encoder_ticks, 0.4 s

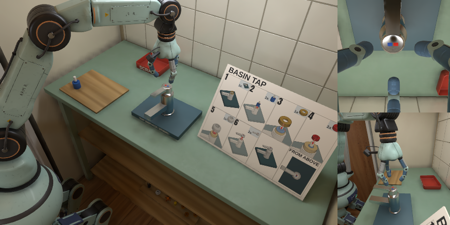R joints 28 20 67 5 82 -89, 482 -242 212, 0 -1 -100, 49 87 0, 59, tips 0 -37 147, 33 19 147, -33 19 147. Torso joints 143. Base. Camera -186 -751 823, 58 43 -69, 60 -80 0
2369,2279,2811,2108,2983,1035,59,0,-37,147,33,19,147,-33,19,147,143,0,0,2048

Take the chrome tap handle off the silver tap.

2369,2279,2827,2107,2964,1038,59,0,-38,147,33,18,147,-33,18,147,143,0,0,2048
